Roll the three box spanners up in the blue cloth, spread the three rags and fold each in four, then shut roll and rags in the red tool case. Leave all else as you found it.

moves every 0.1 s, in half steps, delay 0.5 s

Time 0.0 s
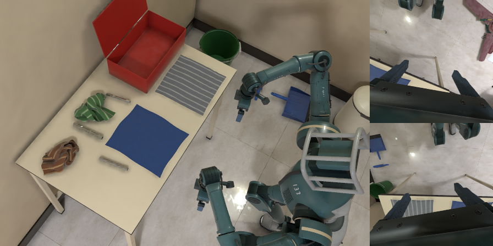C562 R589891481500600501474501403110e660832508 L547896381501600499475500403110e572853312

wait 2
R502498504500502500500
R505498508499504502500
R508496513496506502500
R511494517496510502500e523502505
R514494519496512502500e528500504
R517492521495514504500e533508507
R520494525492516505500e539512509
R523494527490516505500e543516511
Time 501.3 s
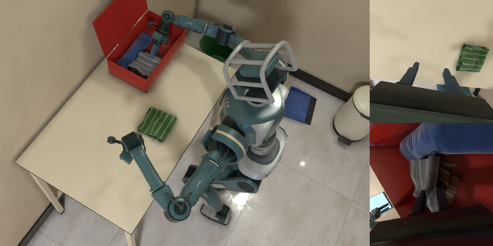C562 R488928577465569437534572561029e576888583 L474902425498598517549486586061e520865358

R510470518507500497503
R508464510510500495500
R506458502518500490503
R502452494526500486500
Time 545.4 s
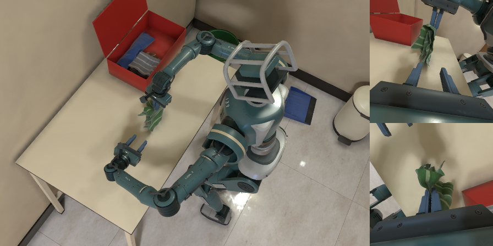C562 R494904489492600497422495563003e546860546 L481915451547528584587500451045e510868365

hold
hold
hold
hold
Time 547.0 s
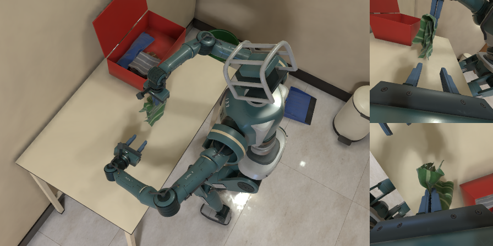C562 R495898491500600500423500564003e546856543 L481915451547528584587500451045e510868365

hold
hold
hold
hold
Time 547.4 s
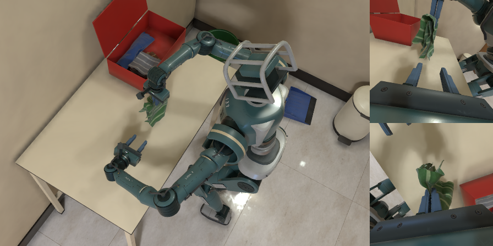C562 R495898491500600500423500564003e546856543 L481915451547528584587500451045e510868365

R497476512500508500500
R495452523500516500500e509466508
R495444530498520499500e510450507
R495446530498520499500
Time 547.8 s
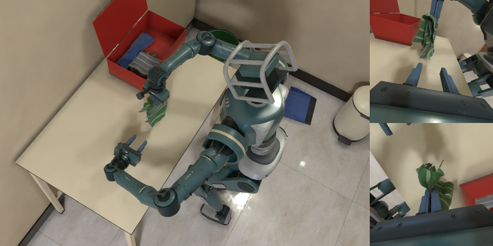C562 R495898491500600500423500564003e546856543 L481915451547528584587500451045e510868365

R493450536500522500500
R492458542500524500500e513470513
R491468554501528498500e517468518
R490474563500534500500e517478525
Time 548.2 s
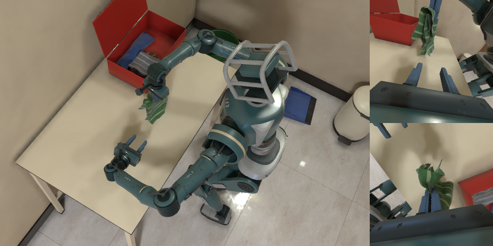C562 R494893493500600500427500568003e546853544 L481915451547528584587500451045e510868365

R488480569500536500500e517486528
R489484572500534500500e516492527
R488484573502536501500
R488484573502536501500
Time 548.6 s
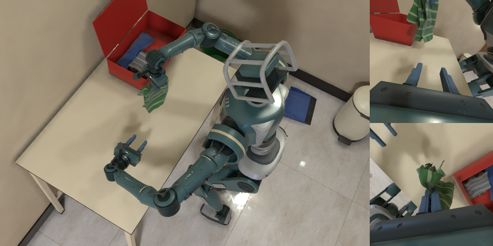C562 R493882501500600499439500579003e549845546 L481915451547528584587500451045e510868365

R488488573500534500500
R487492575500534500500
R487496575503534499500
R485498574503532499500
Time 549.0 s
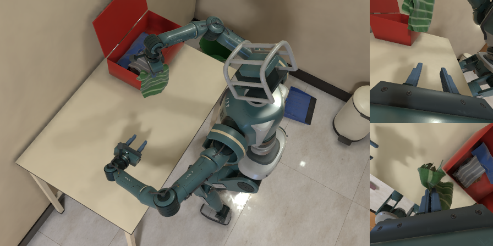C562 R491877516500600499462501592003e553841552 L481915451547528584587500451045e510868365

R485500574500532500500
R485500574500532500500
R485500574502532501500
R486500572502532501500
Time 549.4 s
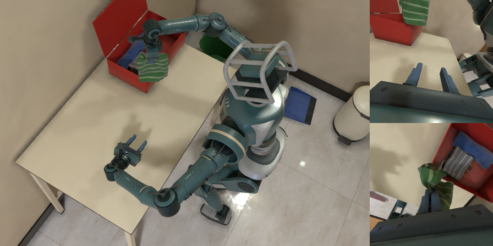C562 R488875532500600499488501599003e556841556 L481915451547528584587500451045e511868365

R490502570502532501500
R496506569503528499500
R504510567507520497500
R509512563509512497500
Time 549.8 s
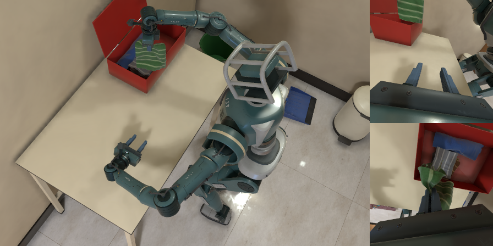C562 R485875549501600499513501599003e556841557 L481915451547528584587500451045e511868365

R513514561509510497500
R517518561509512497500
R518518557510510495500
R517520554510510495500
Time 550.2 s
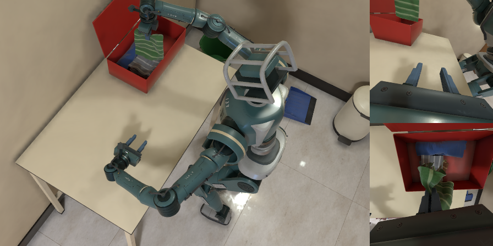C562 R484875565501600500536500593003e554842555 L481915451547528584587500451045e511868365

R517522547510508495500
R519524544510504495500
R518526538510500495500
R517528533510500495500
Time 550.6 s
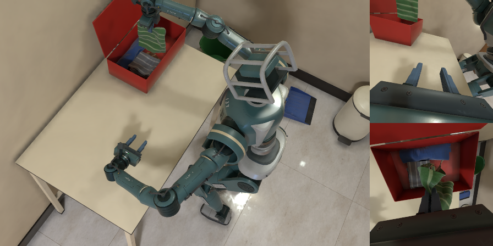C562 R487879579504600506544493589003e554844557 L481915451547528584587500451045e511868365

R518530531510500495500
R518530531510500495500
R518528531510500495500
R516526527510500495500
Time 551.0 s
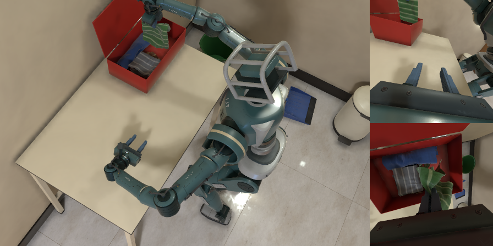C562 R491884590509599514548483586003e556846561 L481915451547528584587500451045e511868365

R511516517
R503506507
hold
R498500499501500498500
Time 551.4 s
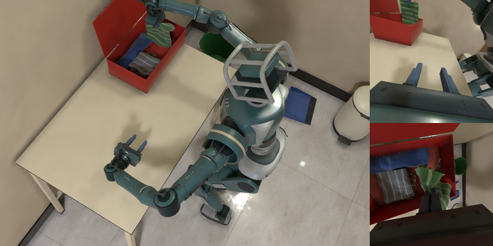C562 R495890597513597522547475584003e560849568 L481915451547528584587500451045e511868365

hold
hold
hold
hold
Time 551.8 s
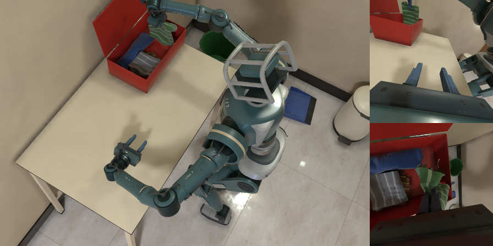C562 R497894601515595526547470583003e562850570 L481915451547528584587500451045e511868365

hold
hold
hold
hold
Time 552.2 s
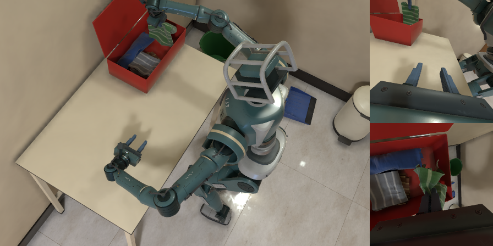C562 R497894601515595527546469583003e561850570 L481915451547528584587500451045e511868365

hold
R506512502
R511526502499500502500
R512532503
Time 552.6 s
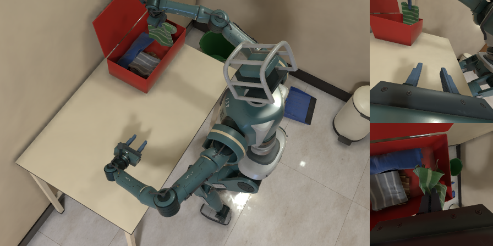C562 R497894601515595527546469583003e561850570 L481915451547528584587500451045e511868365

R512530503499502502500
R512526508499502502500
R512522510
R515520514
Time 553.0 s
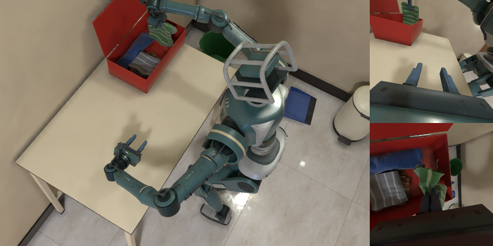C562 R498895601515595527546469583003e562851571 L481915450547528584587500451045e511868365

R513516516
R512514518
R511514517
R508510510
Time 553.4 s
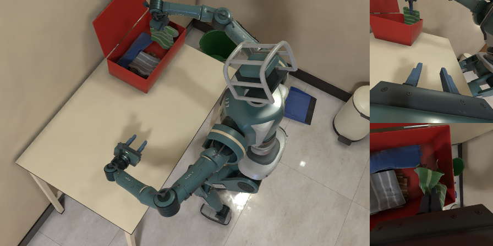C562 R500901602514596526547471583003e566853576 L481915451547528584587500451045e511868365

hold
R500500500
hold
hold
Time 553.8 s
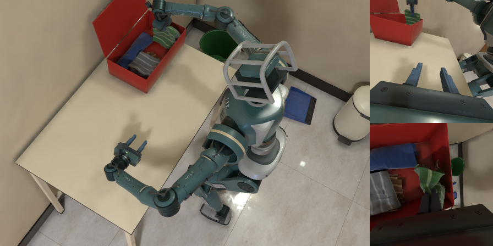C562 R503905606514596526548471583003e569854579 L481915451547528584587500451045e511868365

hold
hold
hold
hold
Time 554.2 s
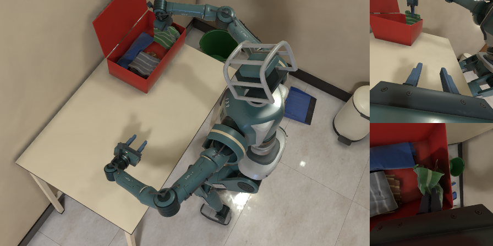C562 R504907607514596526547471583003e570855580 L481915451547528584587500451045e511868365

hold
R495504492504500498500
R493510486507500497500
R489512483508500495500
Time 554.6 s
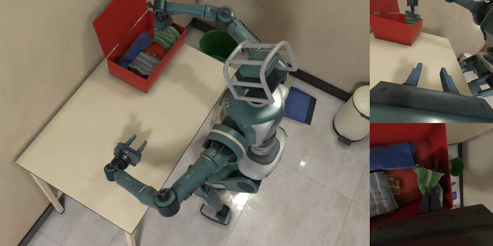C562 R504907607514596526547471583003e570855580 L481915451547528584587500451045e511868365

R491512485506500494500
R492512483506500494500
R491514485507500497500
R489516483507500497500
R491520485507500497500
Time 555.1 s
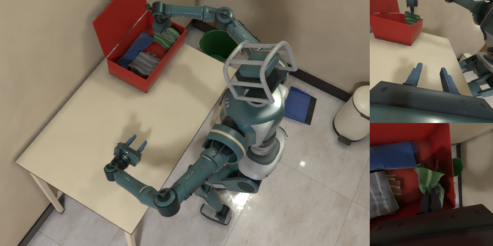C562 R503908605516595529547467582003e569855579 L481915451547528584587500451045e511868365

R492520483507500497500
R492520483505500496500
R493520486505498496500
R493522486507500497500
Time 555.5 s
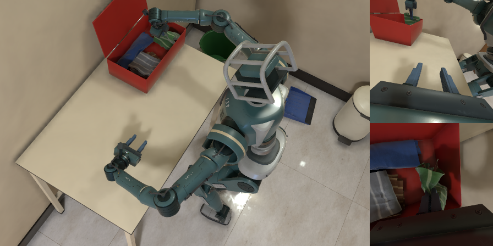C562 R501911601519593533546462581003e565857576 L481915451547528584587500451045e511868365

R493522486506500499500
R491520485504500498500
R492520487504500498500
R492522487504500498500
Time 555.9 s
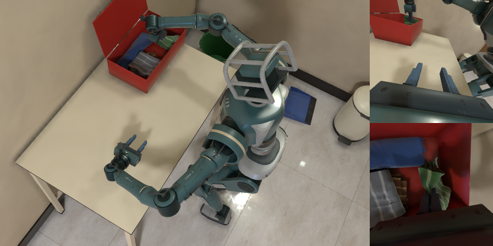C562 R499915598521591537544458579003e562859573 L481915451547528584587500451045e511868365

R493522488
R494520487503500499500
R493520486504500498500
R493520488504500498500
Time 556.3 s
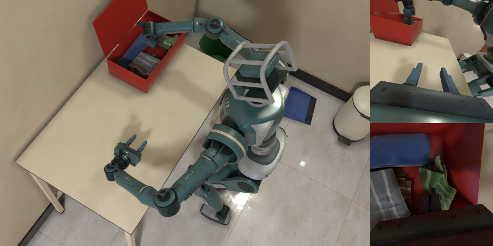C562 R497920595523589540543454577003e559862570 L481915451547528584587500451045e511868365

R495512492
hold
hold
hold
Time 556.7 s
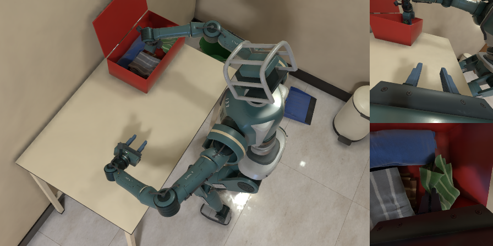C562 R496925592524587542543451576003e556865567 L481915451547528584587500451045e511868365

R498504496501498498500
R495508490502496497500
R493510488502494497500
R493508488499494497500
R493506488499496497500
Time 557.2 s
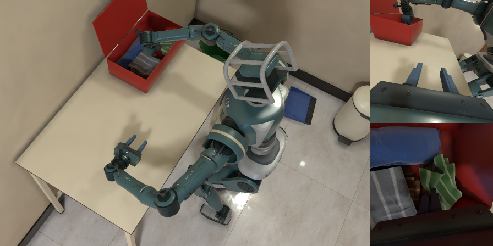C562 R495927590525587543543450576003e555866564 L481915451547528584587500451045e511868365

R493506488499496497500
R493506488501494496500
R493504488499494497500
R494504487498494496500
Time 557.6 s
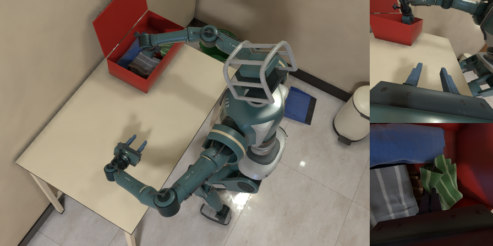C562 R494929589525586545539449577003e553867563 L481915451547528584587500451045e511868365

R495504490498494496500
R495502492
hold
R500500500
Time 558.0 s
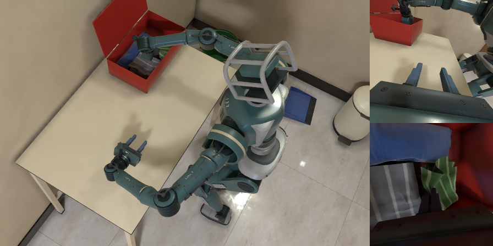C562 R492930586525586545535448578003e552869560 L481915451547528584587500451045e511868365

hold
hold
R502500501500500500510
R501498503500500500508
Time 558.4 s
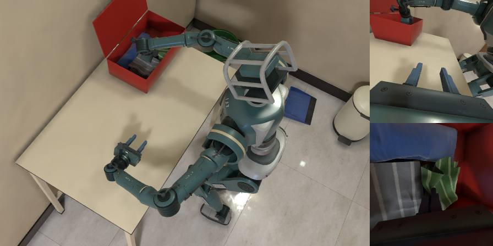C562 R491931584525586545531449580003e550870557 L481915451547528584587500451045e511868365

R499496504
R502496504500498500507
R504498505
R503496507500500500514
R501496506
R501494506500500500504
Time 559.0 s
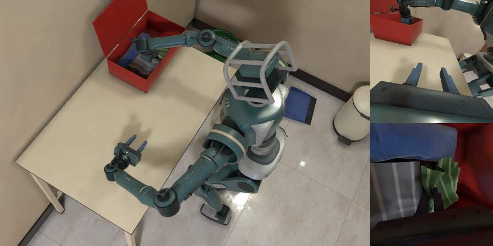C562 R491931584525586545532449580012e551870558 L481915451547528584587500451045e511868365

R499488502
R498482496
R495478492
R493474488500502500503
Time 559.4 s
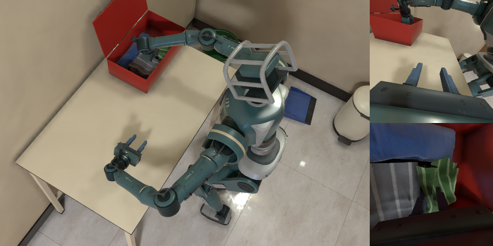C562 R492930585525586545531449580025e551869559 L481915451547528584587500451045e511868365

R495470490496502502500
R497468491491502506500
R498464496483504511500
R501460498478506515500
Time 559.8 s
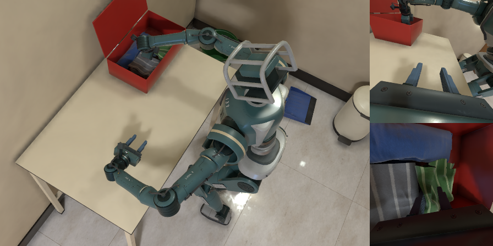C562 R492927586525586545531449580029e551868559 L481915451547528584587500451045e511868365

R501458498475508517500
R499460497476506515500
R499476497485504509500
hold
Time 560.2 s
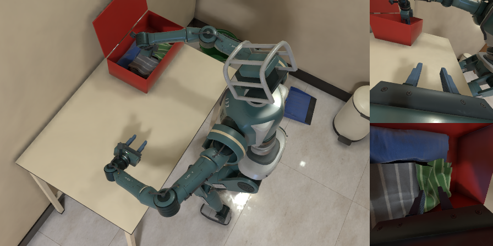C562 R490921583524588542533452581032e552864559 L481915451547528584587500451045e511868365

R500500500
hold
R499502502501500503500
R493508507496500509500
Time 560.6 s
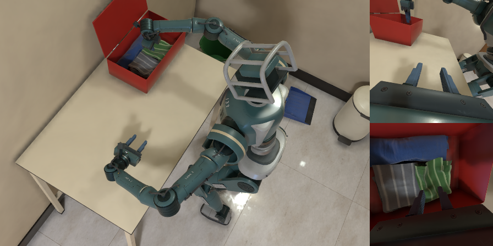C562 R490912583514596525542471586032e557858567 L481915451547528584587500451045e510868365

R487516516491502518500
R484520521487502523500
R484520521487502523500
R482518520489502521500
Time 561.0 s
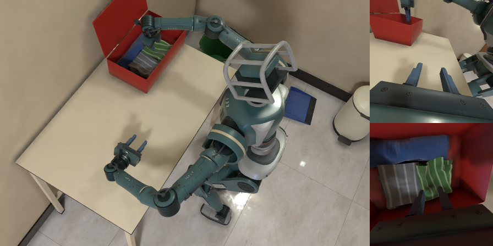C562 R490911583513597522543474587032e558858568 L481915451547528584587500451045e511868365

R482518520489502521500
R484518518487502523500
R485516519490502522500
R491510511494500513500
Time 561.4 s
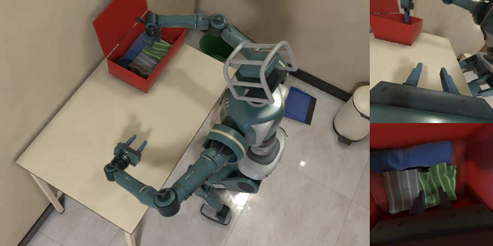C562 R488914586499599516547486587032e562860573 L481915451547528584587500451045e511868365

hold
hold
hold
hold
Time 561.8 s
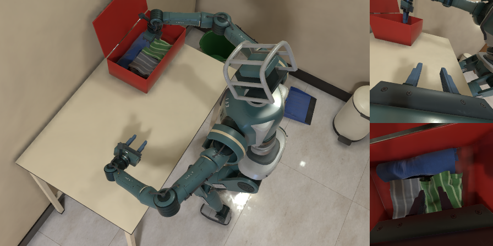C562 R484918591483598508549502587032e567863578 L481915451547528584587500451045e511868365

R500504500
R500510500
R500514500
R500512500
R500512500
R500512500
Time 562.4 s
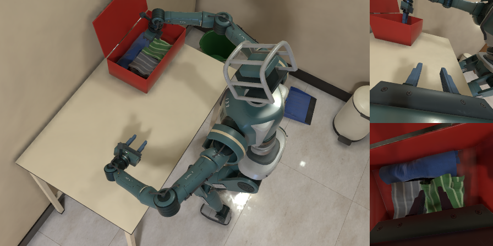C562 R483919592479598506549505587032e568865580 L481915451547528584587500451045e511868365

R498510499
R498510499
R500512500
R502512501
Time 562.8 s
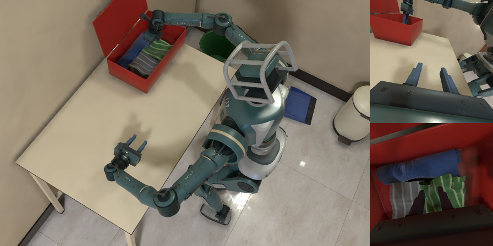C562 R483921592480598506549505587032e568866580 L481915451547528584587500451045e511868365

R500510500
R500510500499500502500
R501512498
R500512500
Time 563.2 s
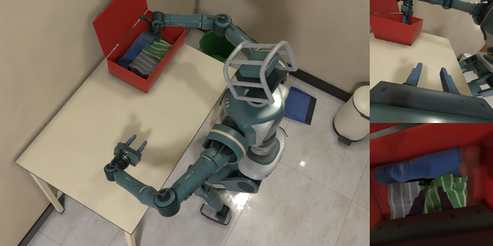C562 R483924591480598506549505587032e568867580 L481915451547528584587500451045e511868365

R498510499
R498510499
R500512500
R500512500
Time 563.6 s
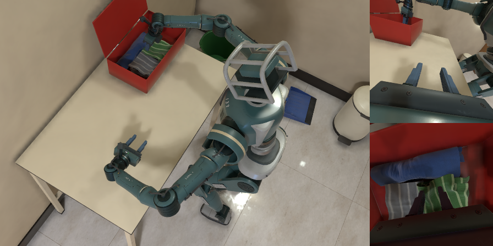C562 R483926591479598506549505587032e568868580 L481915451547528584587500451045e511868365

R500512500
R500512500
R500510500
R500510500
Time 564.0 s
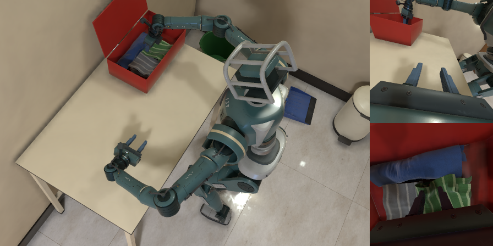C562 R483929591479598506549505587032e568870580 L481915451547528584587500451045e511868365

R500512500
R500512500
hold
hold
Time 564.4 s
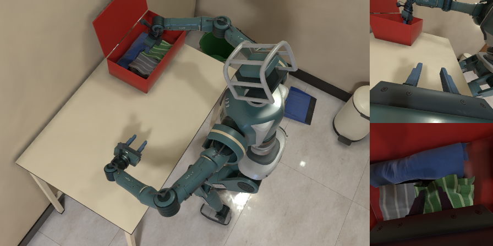C562 R483932591479598506549505587032e568871580 L481915451547528584587500451045e511868365

hold
R500502500
R500504500
R500506500
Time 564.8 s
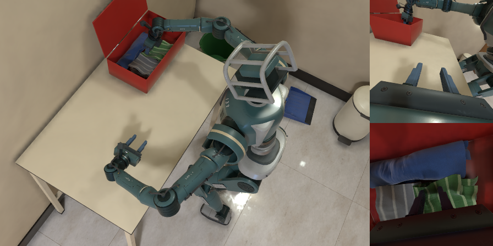C562 R483934591479598506549505587032e568872580 L481915451547528584587500451045e511868365

R500506500
R500506500
R500506500
R500506500
R500506500
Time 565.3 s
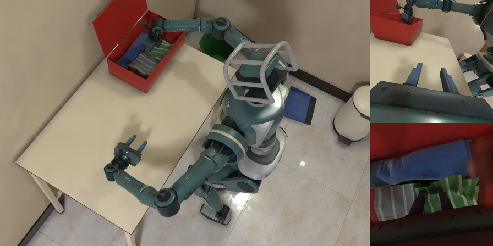C562 R483935591479598506549505587032e568872580 L481915451547528584587500451045e511868365

hold
R500506500
hold
hold
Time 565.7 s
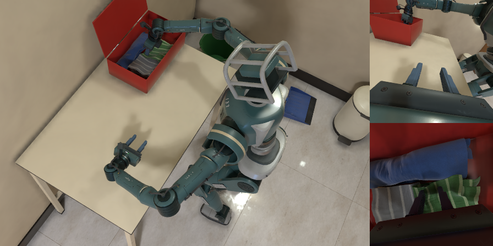C562 R483936591479598506549505587032e568873580 L481915451547528584587500451045e511868365

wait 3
R502506501497500501500
R502506501497502501503
R502506501497506501500
R503508502500508500505
R505506503500510500500
R504506501501512498504
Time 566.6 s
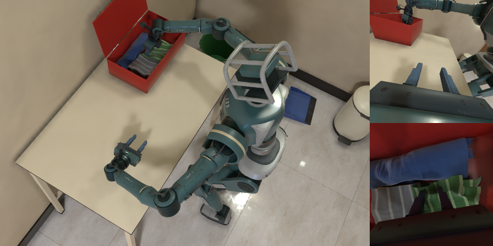C562 R483936591479598506549506587032e568873580 L481915450547528584587500451045e510868365

R504506501501512498500
R504506501501510498505
R506506502501510498500
R504506501501510498500
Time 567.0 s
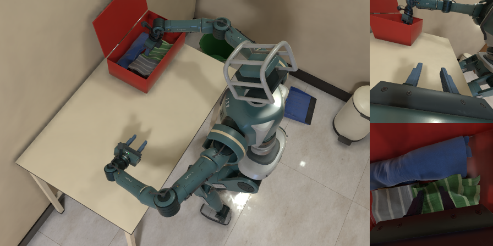C562 R483936592478597505552508585040e569873580 L481915451547528584587500451045e510868365

hold
hold
hold
R502506501498500499500
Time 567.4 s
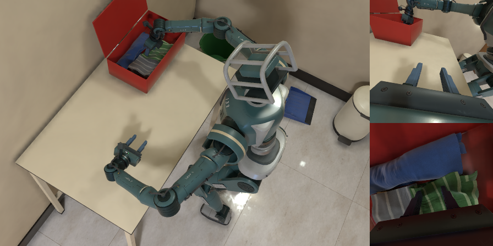C562 R484936592479597507559507580048e569873581 L481915451547528584587500451045e510868365

R502506501493500503500
R502504501490500505500
R502502501490500505500
R500504500488500504500
R501504498487500506500
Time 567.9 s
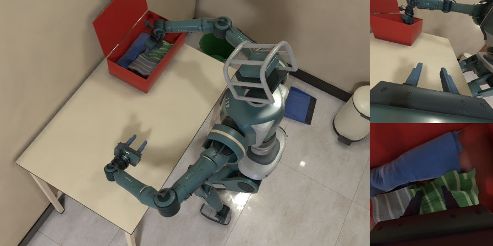C562 R485936592479597508563507578048e570873581 L481915450547528584587500451045e511868365

R503504499490500505500
R501508498493500503500
R503508499497500501494
R503508502497500501500
